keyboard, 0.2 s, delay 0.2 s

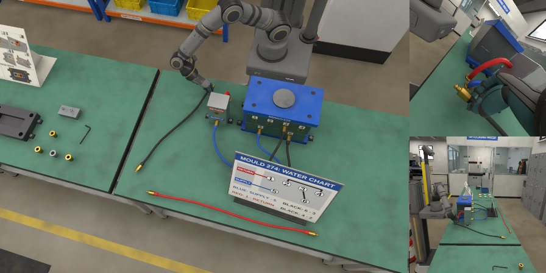R -62 1232 787, 20 98 -3, 77 -18 -61, 8, tips 13 26 105, 19 48 105, 3 45 106. Base. Camera 1268, -6 91 41, 100 7 0

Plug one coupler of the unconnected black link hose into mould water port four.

> d4 r45 s8 q3 x8
